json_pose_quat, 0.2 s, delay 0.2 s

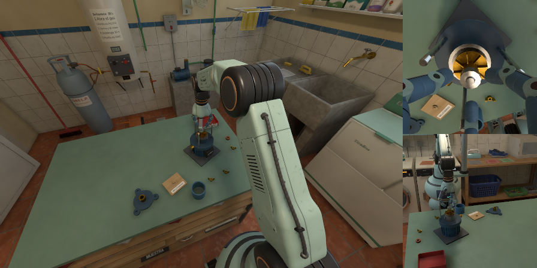R 596 -26 1036, -1 0 -100, -83 -55 1, 44, tips 0 -30 147, 26 13 146, -25 17 146. Base. Camera 45 182 1573, 66 -25 -71, -35 -94 0
{"arm": {"position": [0.596, -0.026, 1.036], "rotation": [0.003, 0.880, -0.474, -0.002], "gripper": 0.044, "thumb": [0.000, -0.030, 0.147], "index": [0.026, 0.013, 0.146], "middle": [-0.025, 0.017, 0.146]}, "base": [0.000, 0.000, 0.000]}

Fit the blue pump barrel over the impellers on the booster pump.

{"arm": {"position": [0.576, -0.016, 1.077], "rotation": [0.002, 0.920, -0.391, -0.001], "gripper": 0.087, "thumb": [0.000, -0.051, 0.147], "index": [0.045, 0.025, 0.146], "middle": [-0.044, 0.026, 0.146]}}
